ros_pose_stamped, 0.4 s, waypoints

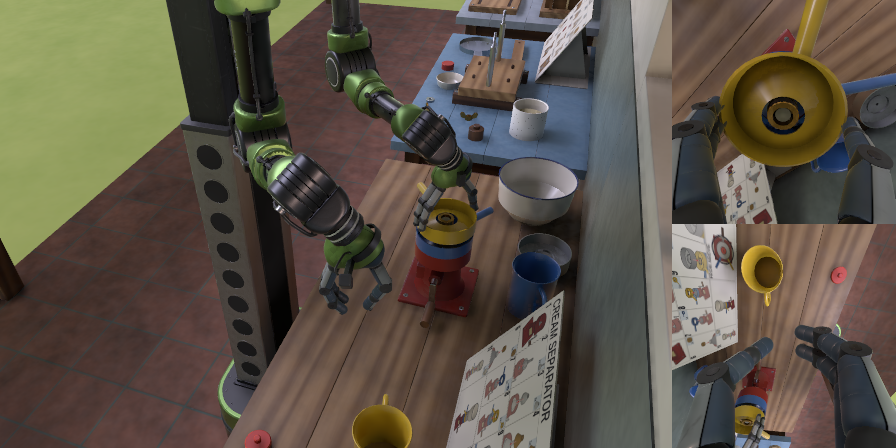R 321 -429 350, 1 0 -100, -97 -25 -1, 23, tips 0 -21 146, 12 20 147, -12 20 146. L 394 5 230, -1 1 -100, 72 69 0, 126, tips 0 73 146, 12 -71 147, -12 -71 147. Base. Camera 540 -1064 1041, -29 73 -62, 94 34 -3
right_pose: {position: {x: 0.3206, y: -0.4290, z: 0.3504}, orientation: {x: -0.791, y: 0.612, z: -0.003, w: 0.002}}
right_gripper: {position: 0.0232}
right_thumb: {thumb_x: 0.0000, thumb_y: -0.0205, thumb_z: 0.1455}
right_index: {index_x: 0.0115, index_y: 0.0200, index_z: 0.1466}
right_middle: {middle_x: -0.0115, middle_y: 0.0197, middle_z: 0.1464}
left_pose: {position: {x: 0.3940, y: 0.0054, z: 0.2296}, orientation: {x: -0.394, y: -0.919, z: -0.002, w: 0.004}}
left_gripper: {position: 0.1261}
left_thumb: {thumb_x: 0.0000, thumb_y: 0.0729, thumb_z: 0.1460}
left_index: {index_x: 0.0115, index_y: -0.0708, index_z: 0.1474}
left_middle: {middle_x: -0.0115, middle_y: -0.0710, middle_z: 0.1470}
base: {forward: 0.0000, left: 0.0000, turn_left: 0.000}

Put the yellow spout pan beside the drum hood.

right_pose: {position: {x: 0.3205, y: -0.4289, z: 0.3504}, orientation: {x: -0.791, y: 0.612, z: -0.003, w: 0.002}}
right_gripper: {position: 0.0233}
right_thumb: {thumb_x: 0.0000, thumb_y: -0.0208, thumb_z: 0.1456}
right_index: {index_x: 0.0115, index_y: 0.0198, index_z: 0.1467}
right_middle: {middle_x: -0.0115, middle_y: 0.0195, middle_z: 0.1465}
left_pose: {position: {x: 0.3926, y: 0.0068, z: 0.2186}, orientation: {x: -0.395, y: -0.919, z: -0.005, w: 0.011}}
left_gripper: {position: 0.1117}
left_thumb: {thumb_x: 0.0000, thumb_y: 0.0393, thumb_z: 0.1526}
left_index: {index_x: 0.0115, index_y: -0.0452, index_z: 0.1528}
left_middle: {middle_x: -0.0115, middle_y: -0.0438, middle_z: 0.1521}
base: {forward: 0.0000, left: 0.0001, turn_left: 0.000}
